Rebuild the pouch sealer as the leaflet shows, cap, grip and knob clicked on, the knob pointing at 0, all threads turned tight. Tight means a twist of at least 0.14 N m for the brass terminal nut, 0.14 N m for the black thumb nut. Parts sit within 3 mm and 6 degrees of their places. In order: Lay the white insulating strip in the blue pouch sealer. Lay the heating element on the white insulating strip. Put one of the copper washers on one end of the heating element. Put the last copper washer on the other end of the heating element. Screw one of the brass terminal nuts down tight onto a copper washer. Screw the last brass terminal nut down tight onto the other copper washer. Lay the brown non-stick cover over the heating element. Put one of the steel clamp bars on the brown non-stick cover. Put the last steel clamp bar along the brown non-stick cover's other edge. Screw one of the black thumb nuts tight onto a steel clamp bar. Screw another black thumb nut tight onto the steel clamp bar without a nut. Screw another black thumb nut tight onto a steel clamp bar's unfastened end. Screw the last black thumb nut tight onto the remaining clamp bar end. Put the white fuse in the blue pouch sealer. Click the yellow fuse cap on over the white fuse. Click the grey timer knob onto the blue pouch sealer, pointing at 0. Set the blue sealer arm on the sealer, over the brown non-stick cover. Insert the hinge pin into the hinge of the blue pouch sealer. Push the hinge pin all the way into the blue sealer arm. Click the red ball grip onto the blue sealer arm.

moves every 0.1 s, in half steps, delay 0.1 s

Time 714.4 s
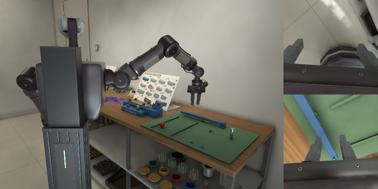C513 R594588550500600500411500454036e533496504 L362649605500600500600500506110e364604518

R575508463499466498500
R562506470502472499500
R544504475502480499500
R525502484500488500500
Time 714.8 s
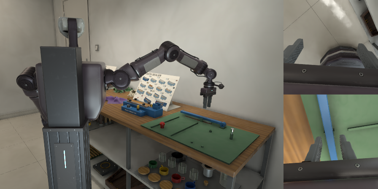C513 R609590544500600500425500434036e536502509 L362649605500600500600500506110e364604518

R508498494
R499498498500498497500
hold
hold
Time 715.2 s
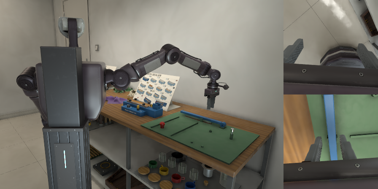C513 R611590543500600500428500431036e536503509 L362649605500600500600500506110e363604518

hold
R499512498500502500503
R498528497
R498546497
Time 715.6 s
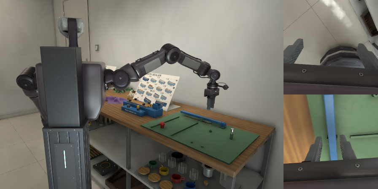C513 R611592543500600500427500432036e537505509 L362649605500600500600500506110e364604518

R498554497
R498548497
R496536498
R496530498
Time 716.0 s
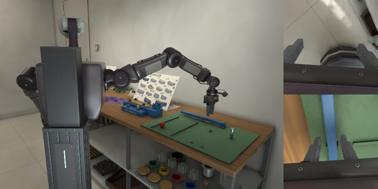C513 R611603543500600500427500432039e539510509 L362649605500600500600500506110e364604518

R498526497
R498522497
R499518498
R499510498
